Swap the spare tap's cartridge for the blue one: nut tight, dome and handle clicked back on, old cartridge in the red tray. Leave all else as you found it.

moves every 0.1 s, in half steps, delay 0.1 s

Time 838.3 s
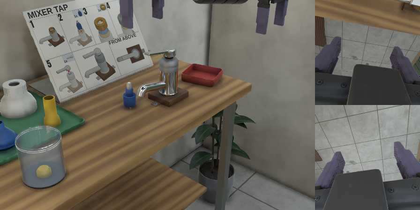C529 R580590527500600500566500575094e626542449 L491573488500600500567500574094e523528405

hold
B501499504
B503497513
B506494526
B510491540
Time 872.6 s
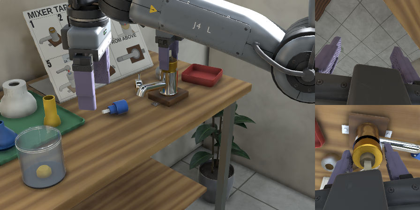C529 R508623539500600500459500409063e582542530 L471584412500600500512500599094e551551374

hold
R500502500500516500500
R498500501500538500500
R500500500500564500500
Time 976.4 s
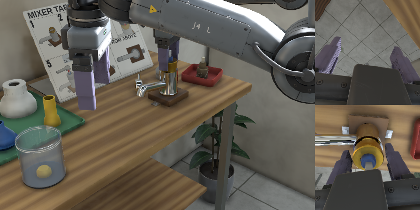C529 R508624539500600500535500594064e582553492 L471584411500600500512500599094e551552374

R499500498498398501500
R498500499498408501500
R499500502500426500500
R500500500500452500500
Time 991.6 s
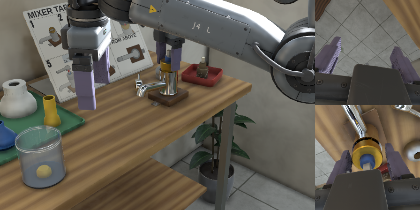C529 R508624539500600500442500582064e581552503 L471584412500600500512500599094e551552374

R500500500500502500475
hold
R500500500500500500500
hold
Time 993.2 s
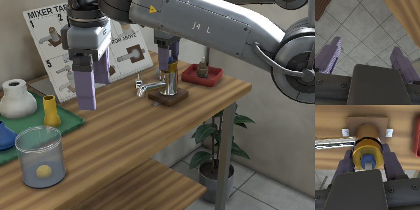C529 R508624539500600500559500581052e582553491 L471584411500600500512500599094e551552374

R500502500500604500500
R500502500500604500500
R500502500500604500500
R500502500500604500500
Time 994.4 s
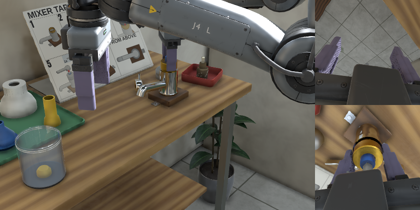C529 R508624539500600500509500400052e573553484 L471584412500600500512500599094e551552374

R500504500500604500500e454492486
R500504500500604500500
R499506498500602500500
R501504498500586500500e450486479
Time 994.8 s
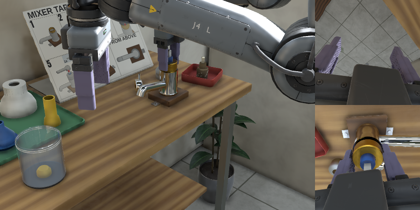C529 R508625539500600500436500423053e563551481 L471584412500600500512500599094e551552374

R500504500499564498500
R500502500500538500500
hold
R500502500
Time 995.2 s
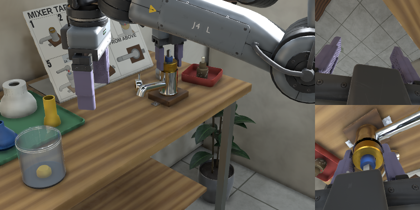C529 R508625539500600500411500454053e555549478 L471584412500600500512500599094e551552374

hold
R500502500499502498516
hold
hold
hold
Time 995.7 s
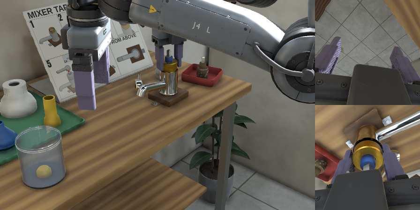C529 R508625539500600500411500454053e555549478 L471584412500600500512500599094e551551374

hold
hold
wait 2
R500496500501478502500
R500492500501452502500
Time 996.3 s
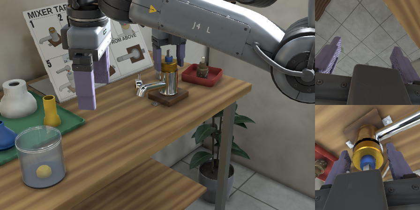C529 R508625539500600500411500454069e555549478 L471584412500600500512500599094e551551374

R501490502500430500500e549516526
R499490502500414500500e559516531
R502492501500404500500
R500492500498402501500
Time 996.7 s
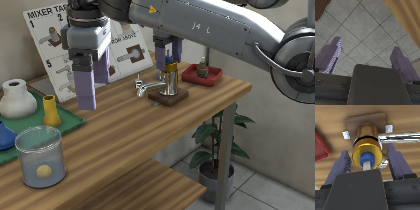C529 R508623539500600500444501417069e564551482 L471584412500600500512500599094e551552374

R498490501498404501500
R499488502499404502500
R500482500499404502500
R500474500500404500510
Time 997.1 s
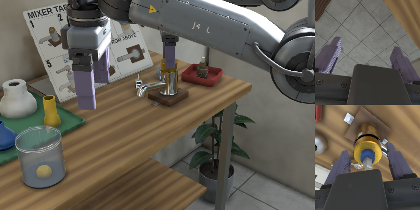C529 R508621539500600500516500401069e574553486 L471584412500600500512500599094e551552374

R500466500500404500500
R500462500499408502500
R501456502499420502500
R498454507500434500500
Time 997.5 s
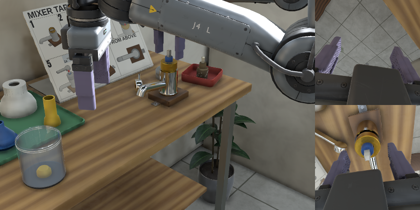C529 R508614539500600500578500438079e581553489 L471584412500600500512500599094e551552374

R498464536500442500500
R494480566500448500500
R492498583500452500500
R492514590500452500500
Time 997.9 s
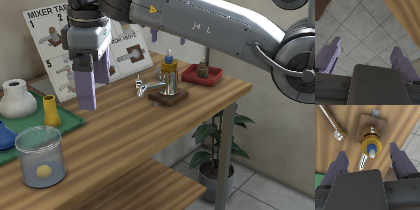C529 R508606547500600500598500480079e579553492 L471584412500600500512500599094e551552374

R493532587500456500500
R494544583500462500500
R496558574500468500500
R496570566500474500500
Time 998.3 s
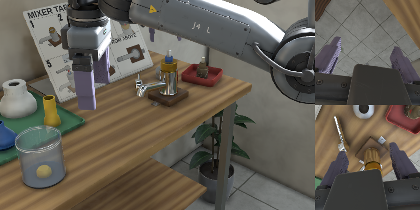C529 R506613566500600500599500514079e568551500 L471584412500600500512500599094e551552374

R498582551502482499500
R498588536502488501500
R500574521502492501500
R501554510
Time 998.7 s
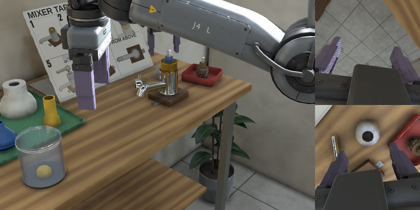C529 R505630578500600499595500530079e560548511 L471584412500600500512500599094e551552374

R501530504
hold
hold
hold
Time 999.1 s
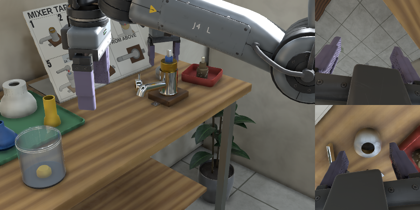C529 R505638579500600500595500531079e558546515 L471584412500600500512500599094e551552374

R502518499
R500536500
R498546501
R498548501
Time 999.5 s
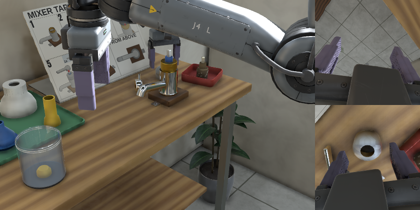C529 R505642579500600500595500531079e556545516 L471584412500600500512500599094e551552374

R500540500
R502526499
R500512500
hold
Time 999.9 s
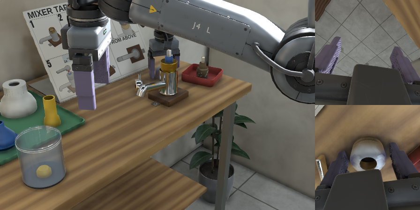C529 R505650579500600500595500531079e551541522 L471584412500600500512500599094e551552374

hold
R500500500500500500466
hold
hold
hold
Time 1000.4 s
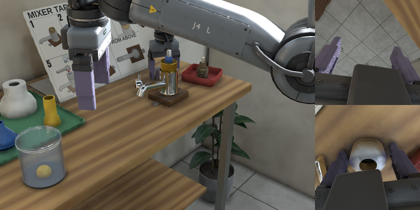C529 R505651579500600500595500531079e551541523 L471584412500600500512500599094e551552374

hold
hold
hold
hold
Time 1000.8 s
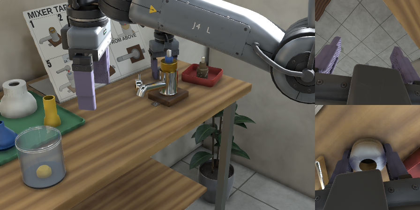C529 R505651579500600500595500531059e551541523 L471584412500600500512500599094e551552374

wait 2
R500484500
R500462500
R502438499
R500416500
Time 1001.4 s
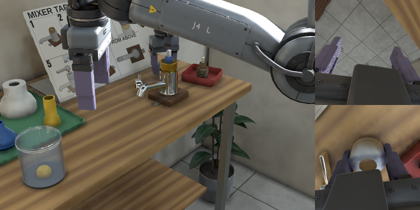C529 R505645579500600500595500531059e554543519 L471584412500600500512500599094e551552374

R500404500
R499402498
R499404498
R499410498
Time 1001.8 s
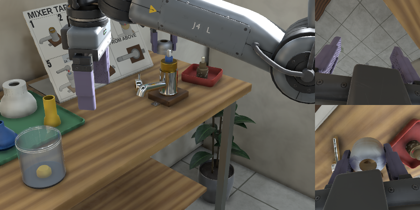C529 R505624579500600501595500531059e561548511 L471584412500600500512500599094e551552374

R501430489498500499500
R504450476
R504464447
R506472419
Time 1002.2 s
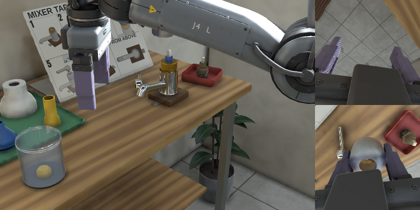C529 R505609575500600500595500531059e564550507 L471584412500600500512500599094e551552374

R508480402
R508486402
R506490403
R507494407
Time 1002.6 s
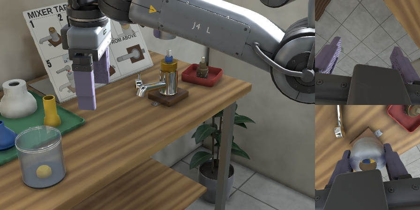C529 R507605554500600501595500531059e573553495 L471584412500600500512500599094e551552374

R506498424e535500461
R504500449
R502500477
R500500494
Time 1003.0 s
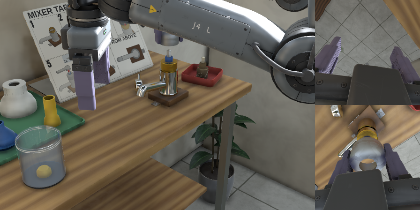C529 R508604540500600500595500531059e582553487 L471584412500600500512500599094e551552374

hold
hold
R500510500
R500524500
R500536500
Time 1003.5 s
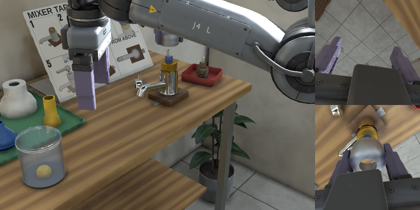C529 R508605539500600500595500531059e582553487 L471584412500600500512500599094e551552374

R500544500
R500548500
R500548500
R500546500
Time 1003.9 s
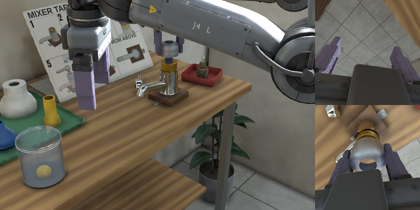C529 R508615539500600500595500531059e582553487 L471584412500600500512500599094e551552374

R500544500
R500534500
R500522500
R501516502
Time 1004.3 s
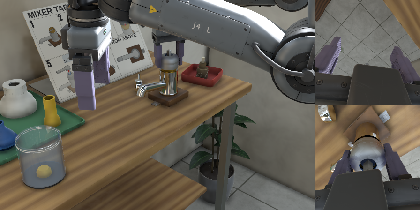C529 R508624539500600500595500531059e581553487 L471584412500600500512500599094e551552374

R500516500
R500520500
R500526500
hold
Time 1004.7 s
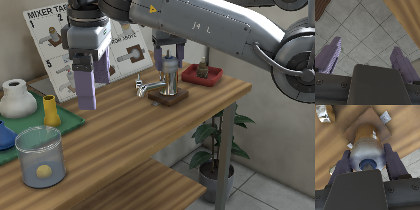C529 R508626539500600500595500531059e580553487 L471584412500600500512500599094e551551374

hold
R500518500
R500510500
R500502500
R500496500
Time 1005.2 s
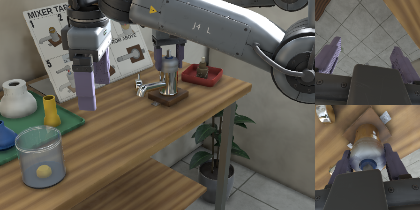C529 R508626539500600500595500531059e580553487 L471584412500600500512500599094e551552374

hold
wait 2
R501496502500500500516
hold
hold
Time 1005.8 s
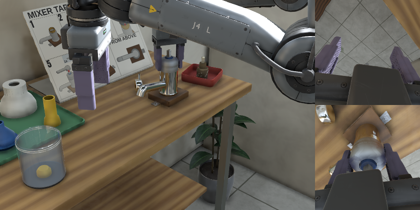C529 R508626539500600500595500531059e580553487 L471584411500600500512500599094e551552374

hold
R499500498
hold
hold
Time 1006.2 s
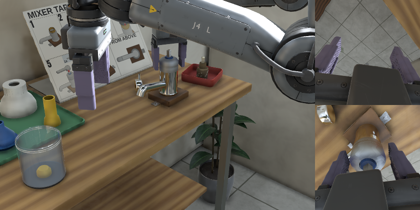C529 R508625539500600500595500531075e581553487 L471584412500600500512500599094e551552374

hold
R500478500
R500454500500500500489
R500434500
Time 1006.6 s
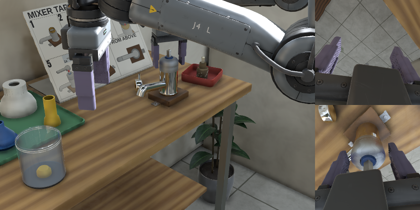C529 R508622539500600500595500531075e581553487 L471584412500600500512500599094e551552374

R498424501
R491438505500502500500
R477462508
R454484515498504501500
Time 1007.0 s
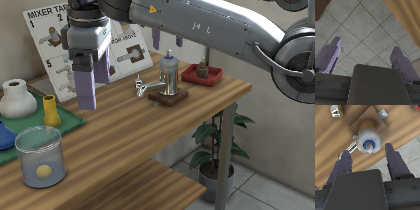C529 R507608540500600500595500530064e582553487 L471584412500600500512500599094e551552374

R432500523
R423520528500504500500
R428540524502506499500
R439560519
